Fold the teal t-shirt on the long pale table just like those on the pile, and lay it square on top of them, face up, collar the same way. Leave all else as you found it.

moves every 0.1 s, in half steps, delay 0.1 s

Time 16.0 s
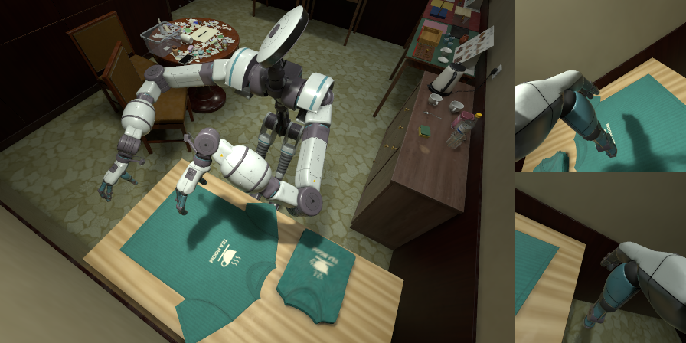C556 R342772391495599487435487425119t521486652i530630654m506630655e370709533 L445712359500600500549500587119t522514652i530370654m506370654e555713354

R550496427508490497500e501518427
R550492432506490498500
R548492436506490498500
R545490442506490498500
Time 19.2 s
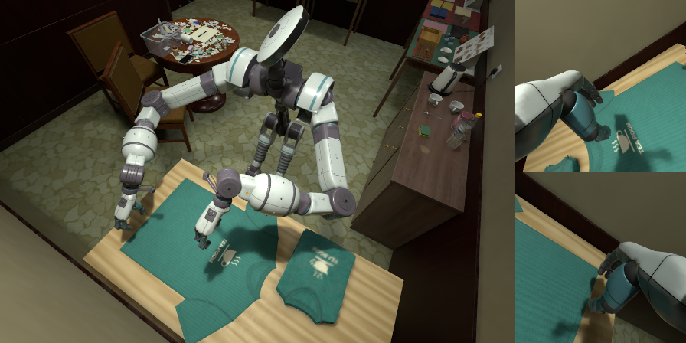C556 R367773355500600500451500413062t522516653i530598655m506598655e374718494 L464726327500600501549499587059t521481653i530403655m506402654e586710352

R497516492t500505500i500496500m500498500 L540550434t500500499i500501500m500501500e536532514
R497516492t500501500i500499500m500499500 L538550435t500499500
R497518492t500501500 L538552438i500499500m500499500
R497518492i500502500 L536554439
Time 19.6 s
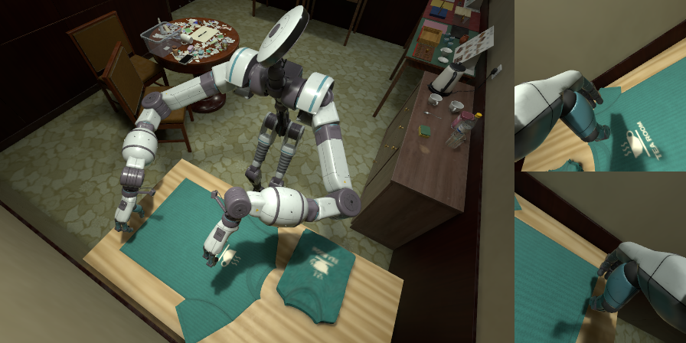C556 R367777353500600500451500413055t522520653i530595655m506596654e375719492 L472737312500600501549499587056t521481653i530405655m506404654e594716354

R495516493 L535556442
R497518492 L535556442
R497516492 L535558445
R497518492 L532556447
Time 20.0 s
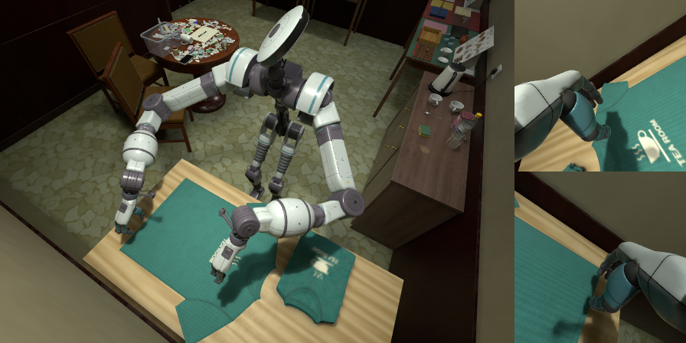C556 R366780352500600500451500413056t522520653i530596655m506596654e376720491 L479748300500600501549499587056t521480653i530404655m506404654e600719356

R497518492 L530560448e517510508
R497518492 L530558448
R497516492 L530560448
R497516495 L528564452
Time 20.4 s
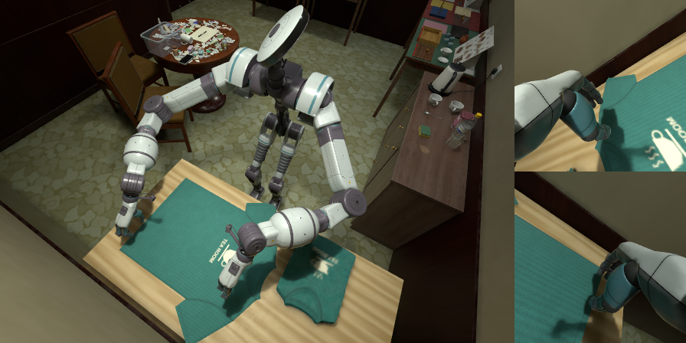C556 R366784350500600500451500413056t522520653i530596655m506596654e377722489 L485760290500600501549500587056t521480653i530404655m506404654e604722358

R498516494 L526562453
R497516492 L526562456
R497516492 L525566459
R497516492 L522566461
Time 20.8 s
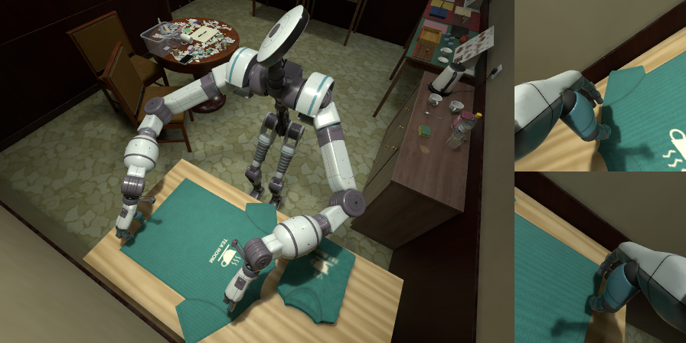C556 R365787349500600500451500413056t522520653i530596655m506596654e378723487 L491772281500600501549499587056t521480653i530404655m506404654e605725359

R498514494 L518562466e498512504
R498514494 L515558473
R498510497 L514550478
R498508497 L510542483
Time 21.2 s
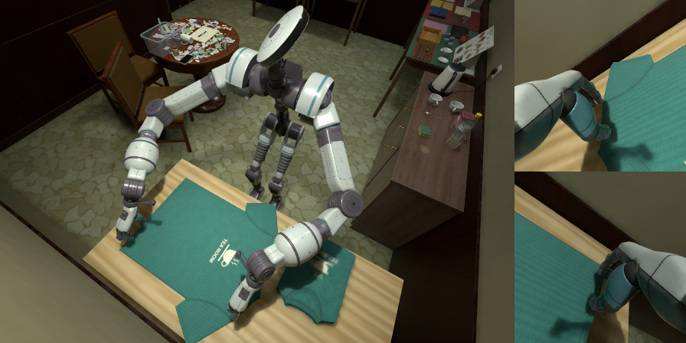C556 R365789348500600500451500413056t522520653i530596655m506596654e379725486 L494783275500600501549499587056t521480653i530404655m506404654e604728360

R498506497 L508532487
R501506497 L505524489499500498500
L504514495
R500502500 L499506498
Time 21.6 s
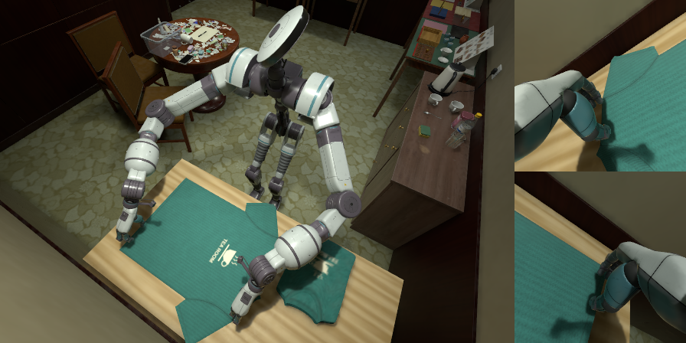C556 R364791347500600500451500413056t522520653i530596655m506596654e379725485 L496791271500600500549500587056t521480653i530404655m506404654e603731361

hold
hold
hold
R500502500 L500502500
R500506500 L498506501
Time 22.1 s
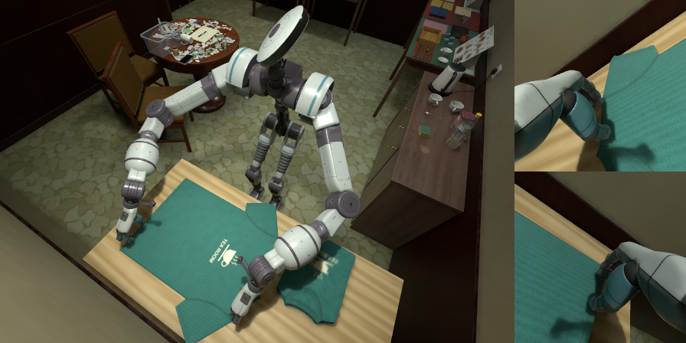C556 R364791347500600500451500413056t522520653i530596655m506596654e379725485 L496791271500600500549500587056t521480653i530404655m506404654e602731361

R501510502 L497510502
R501512502 L495512503
R501512502 L497512502
R500512500 L497512502
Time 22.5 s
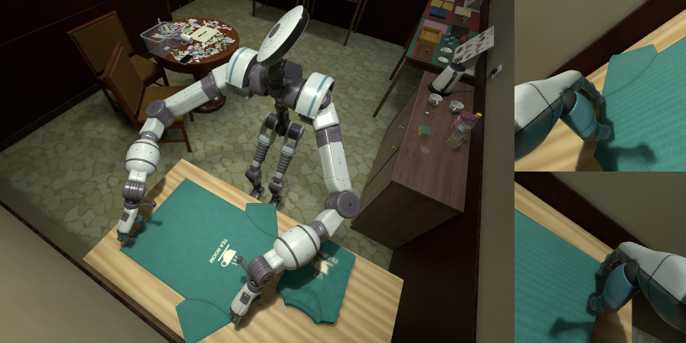C556 R364793347500600500451500413056t522520653i530596655m506596654e380726485 L495793272500600500549500587056t521480653i530404655m506404654e602732362

R500512500 L498512501
R500512500 L498512501
R501512502 L498512501
R500512500e498498501 L497512502
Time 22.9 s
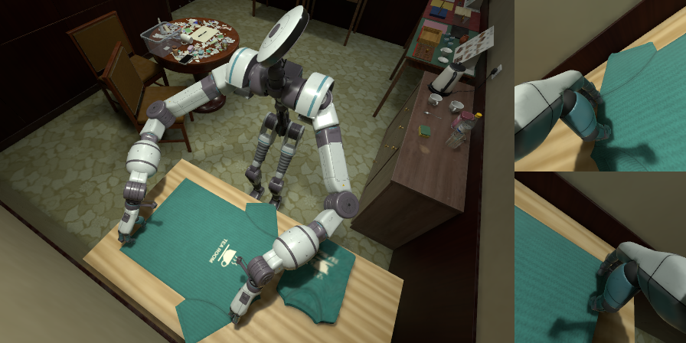C556 R364795347500600500451500413056t522520653i530596655m506596654e380727485 L495795272500600500549500587056t521480653i530404655m506404654e601733362

R500512500499500498500 L498512501
R500512500 L498512501
R500512500 L498512501
R500512500 L498512501
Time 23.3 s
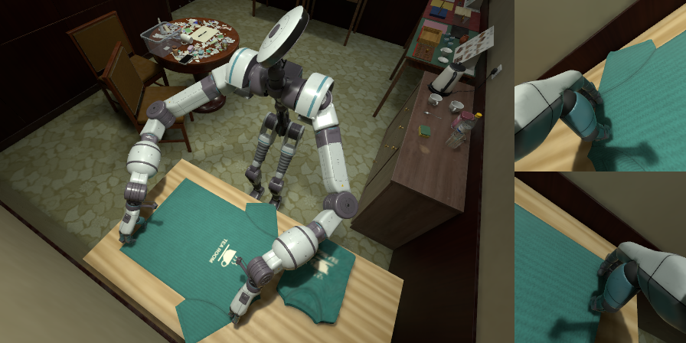C556 R365798347501600500451500413056t522520653i530596655m506596654e380727485 L494798272500600500549500587056t521480653i530404655m506404654e601734362

R500512500 L500514500
R500512500 L500512500
R500498500 L500500500i500499500
Rm500501500
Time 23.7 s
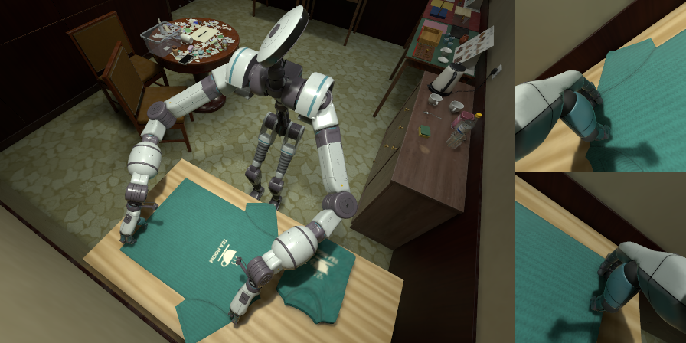C556 R365800348501600500451500413055t522520653i530596655m506596654e381728485 L494799272500600500549500587056t521480653i530404655m506404654e600735362

Rt500499500 Lt500501500
hold
hold
hold
hold
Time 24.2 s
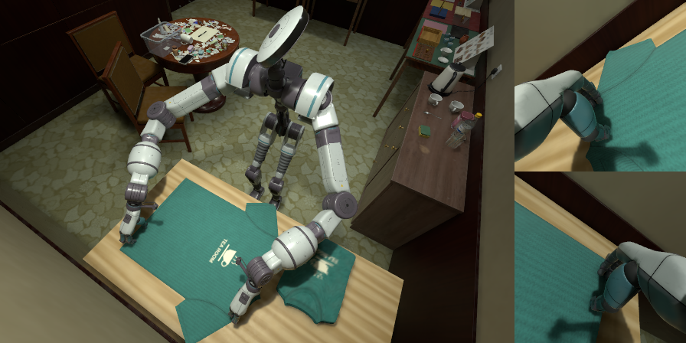C556 R365799348501600500451500413057t522520653i530596655m506597654e381728485 L494799272500600500549500587056t521480653i530404655m506404654e600735362

R501504497 L500504500
R502506499
R500508500 L500506500t501500500
R498508501
R500510500
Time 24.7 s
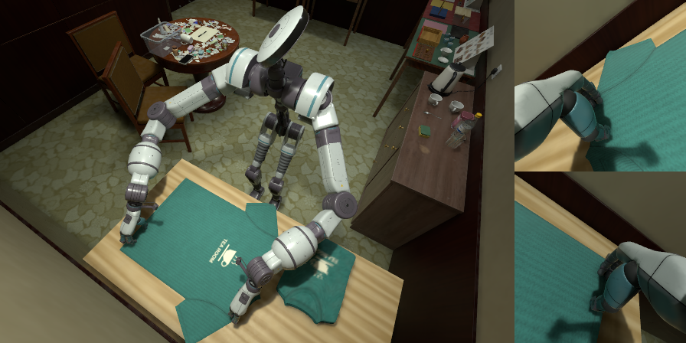C556 R365800347501600500451500413057t522520653i530596655m506597654e381729485 L494799272500600500549500587056t521480653i530404655m506404654e600735363

R500510500 L502508499
hold
Rm500499500
L500508500498498501500
Rt499500500 Li501500499
L500508500500500500500
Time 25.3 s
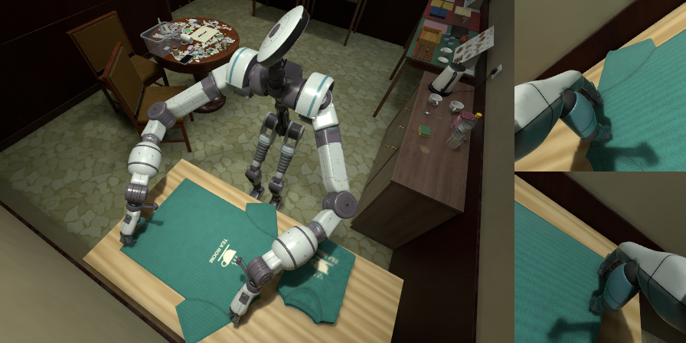C556 R365800347501600500451500413056t522520653i530596655m506596654e381729485 L494799272500600500549500587056t521480653i530404655m506404654e600735363

Rt500502500i500497500m500498500 Lt500499500i500502500m500502500
Rt500505500m500499500 L499508498t500496500
R498508501t501512499i500492499m500496500 Lt501488499i499507500m500504499
Rt501519497i500488498m500494499 Lt501480497i500512499m500506499
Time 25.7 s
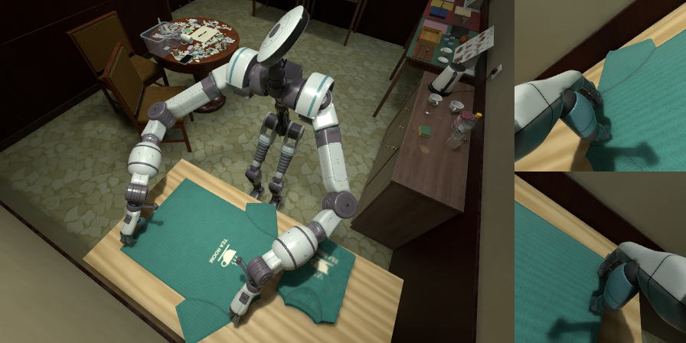C556 R365800347501600500451500413054t521520653i530595655m506595654e381729485 L494799272500600500549500587054t521479653i530405654m506405654e600735363

Rt502521496i500487498m500492499 Lt502476495i500515497m500508498
Rt501516497i500490498m500493499 Lt501482496i500513498m500508499
R499506498t500507499i500494499m500495500 Lt500492499i500507499m500506500
R500506500t499499501i500498500 Lt499502502i500501501
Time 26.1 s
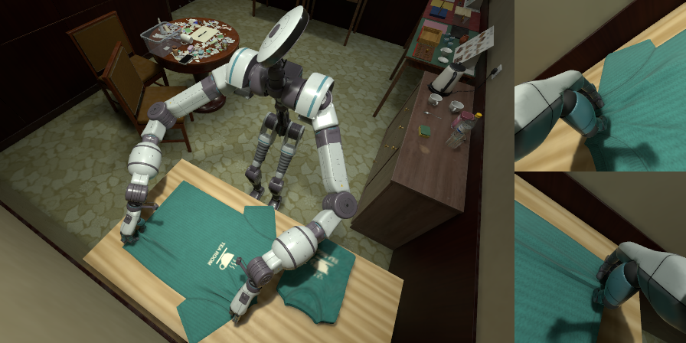C556 R365800347501600500451500413023t523541650i530582653m506587653e381729485 L494800272500600500549500587021t523457649i530419652m506413653e600735363

R500508500t499495502i500500501 L502506499t499505502
Rt499495502i500501501m500499501 Lt499506502m500501501
Rt499495502 L500508500i500499501m500502501
Ri500501501m500499501 Lt500505502i500498501m500501501
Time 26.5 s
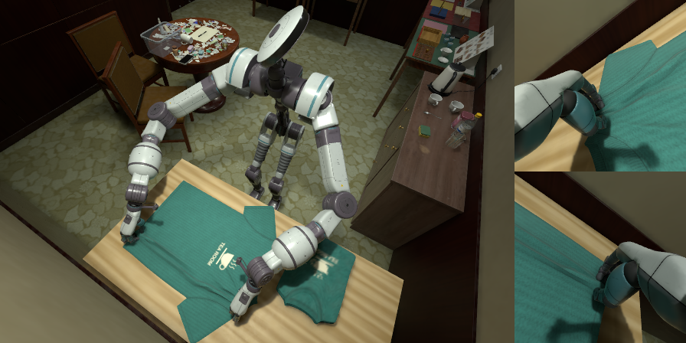C556 R365800347500600499451500413022t522540651i530580653m506584653e381729485 L494799272500600500549500587020t522458651i530421653m506417654e600735363

R499510503t500496501 Lt500505502
Rt500495501i500502501m500500501 L502510499t500507502i500497501m500499500
Rt500492501i500505500m500502500 Lt500509502i500495501m500497500
Rt500491501i500506500m500503500 Lt499511502i500494501m500496501
Rt500491501m500504500 L500510500t499511501i500494500m500496500
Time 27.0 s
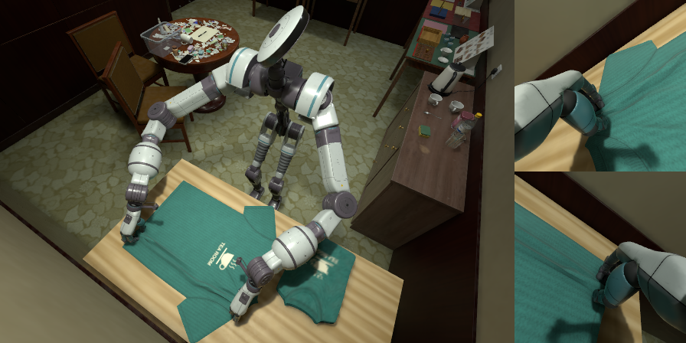C556 R365800347500600499451499413027t522536652i530583654m506584654e381729485 L494799272500600500549500587025t522462652i530417654m506416654e600735363

Rt500492501i500504501m500503501 Lt499511501i500495500
Rt499492501m500503501 Lt500510501
L502508499t500509501
Rt500498501i500499500m500500501 Lt500502501i500500501m500501500
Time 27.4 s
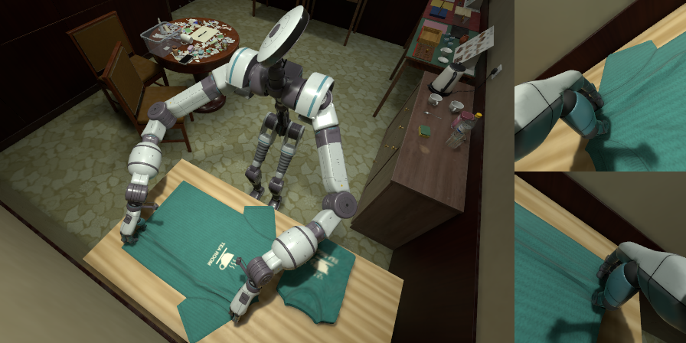C556 R365800347501600499451500413037t521530653i530587655m506587654e381729485 L494799272500600500549500587037t521469653i530412654m506413654e600735363

Rt500503500i500497499 Li500499500m500499500
R500510500t501512498i500492498m500497499 Lt501489498i500506499m500503499
Rt502521495i500487497m500494498 L500510500t502479495i500513497m500506498
Rt502525493i500484496m500492497 Lt503470491i500518495m500510497
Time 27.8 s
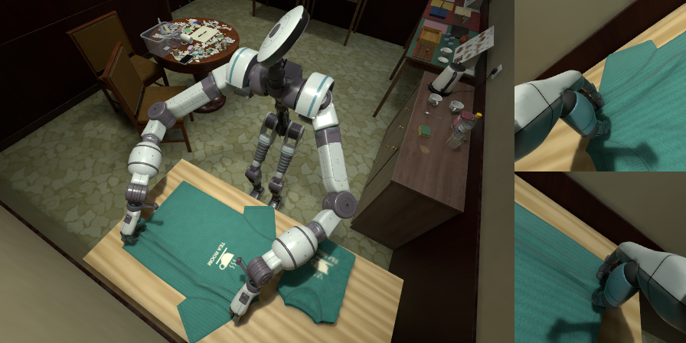C556 R365800347501600500451500413028t522536652i530582653m506585654e381729485 L494799272500600500549500587032t521467652i530415654m506414654e600735363

Rt502522493i500485496m500491498 Lt503471489i499519494m500510497
R498506501t501512496 Lt502482494i499512497m500508499
R498506501t500503500i500496500m500497501 Lt501493498i500506499m500503500
Rt499498502i500499501m500500502 L502506499t500498500i500504500m500501501
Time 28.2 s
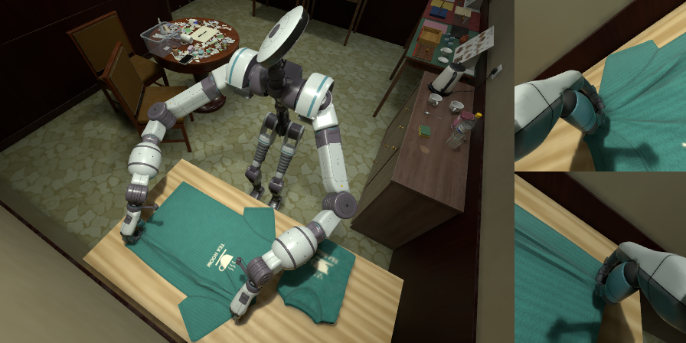C556 R365801347500600499451500413001t523553648i530572651m506576651e381729485 L494800272500600500549500587002t523447648i529426652m506424652e600736363

R500508500t499496502i500500501 L502508499t500501501i500502500m500501501
R498510501t499495503 Lt499504502i500500501m500500501
R498512501t499494502i500501501 Lt499505503i500499501m500500501
Rt499494502i500502501m500501501 L502510499t499506503i500498501
Rt499493502i500502501 Lt499506502i500497501
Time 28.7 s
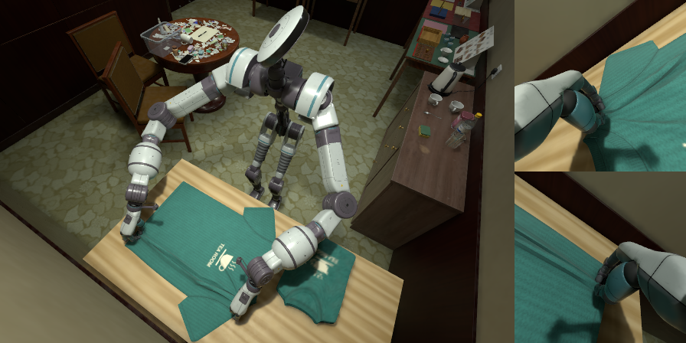C556 R365800347500600499451499413004t523550650i530572653m506575653e381729485 L494800272500600500549501587005t522451650i530427653m506424653e600736363

Ri500502501m500501501 Lm500499501
Rt499493502i500503501m500502501 Lt499507502i500497501
Rt499491502i500505501m500504501 L500510500t499510502i500496501m500497501
R498512501t499490502i500506501 Lt499511503i500495502
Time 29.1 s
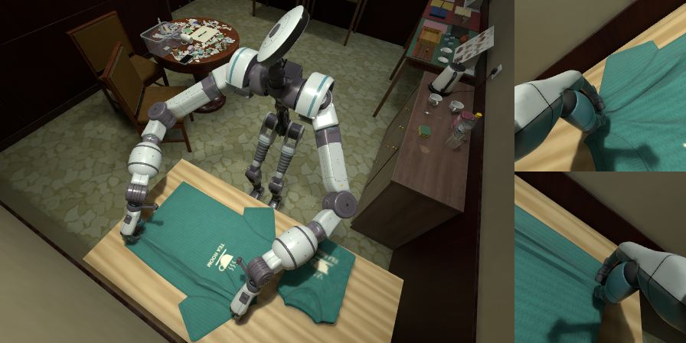C556 R365800347500600499451499413009t522546651i530574654m506576653e381729485 L494799272500600500549501587008t522453651i530425653m506423654e600736363

Rt499490502i500506501m500504501 Lt500511502i500495501m500497501
R498512501t499490502i500505501m500503501 L501510497t500511502i500496501m500497501
Rt500495501i500501500m500500501 L502510499t500506501i500500501m500501500
R498510501t500500501i500499500m500501501 Lt500502501i501500500m500501500
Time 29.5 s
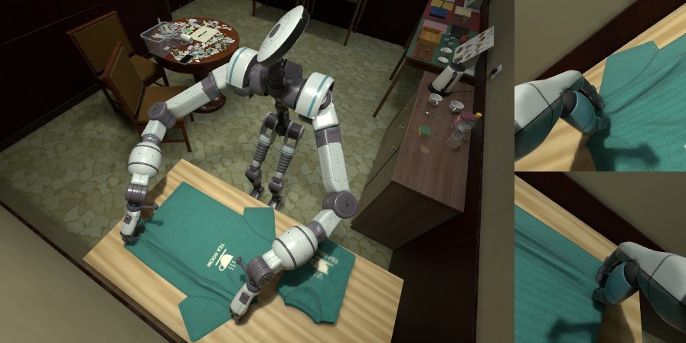C556 R365800347501600499451500413019t521540652i530579654m506579654e381729485 L494799272500600500549500587020t521461652i530421654m506420655e600735363

Rt501506499i500495499m500499500 L500510500t500495499i500503499m500502499
Rt501511497i500492498m500497499 Lt501489498i500507498m500503499
Rt502517495i500489497m500495498 L499508498t502484496i499510497m500505498
Rt502519494i500488496m500494498 Lt503477492i500514495m500508497
